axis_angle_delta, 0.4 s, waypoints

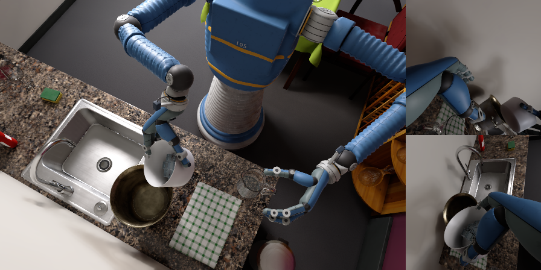R 840 -3 1296, 57 55 -61, 11 -79 -61, 154, tips 26 -18 195, 37 169 197, 7 162 200, -22 164 193. L 765 383 1247, 36 -92 -16, -93 -36 -1, 120, tips 27 -2 199, 37 -148 200, 7 -148 200, -22 -148 194. Camera 1021 230 2220, -33 -16 -93, -45 89 1

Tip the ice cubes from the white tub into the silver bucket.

right position: 9.0 4.1 1.7; rotation: 0.70 0.24 -0.68 15.6; gripper: 14.3; thumb: 0.2 2.3 0.5; index: -0.1 -1.8 0.5; middle: 0.0 0.0 0.0; ring: 0.0 0.0 0.0
left position: -0.1 0.1 0.0; thumb: 0.0 0.0 0.0; index: 0.0 0.0 0.0; middle: 0.0 0.1 0.0; ring: 0.0 0.0 0.0
